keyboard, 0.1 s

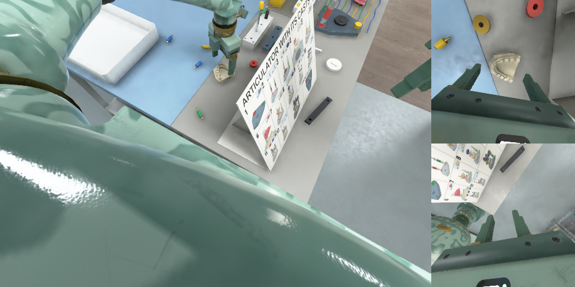R 332 252 201, 0 100 -1, 96 0 28, 40. L 26 509 510, 0 100 0, 54 0 -84, 92. Base. Head 30 69. Camera 572, 0 93 36, 100 0 0

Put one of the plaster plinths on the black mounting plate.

L> f10
